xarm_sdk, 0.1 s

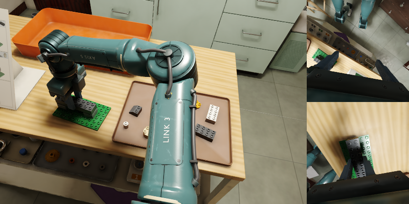R 518 -79 49, 0 0 -100, 86 -51 0, 30. L 331 119 217, 0 0 -100, 0 100 0, 110. Base. Camera 57 -202 589, 61 -17 -78, -19 -98 7
right.set_servo_cartesian([518.1, -79.4, 48.5, 179.9, -0.2, 59.6])
right.set_gripper_position(235)
left.set_servo_cartesian([331.2, 119.3, 217.5, -180.0, 0.0, -179.9])
left.set_gripper_position(850)
base.move(0.0, 0.0, 0.0)

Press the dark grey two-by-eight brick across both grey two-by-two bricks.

right.set_servo_cartesian([518.2, -79.4, 35.0, 180.0, -0.3, 59.6])
right.set_gripper_position(1)
left.set_servo_cartesian([331.8, 119.1, 217.1, -180.0, 0.0, -179.9])
base.move(-0.1, 0.0, 0.0)
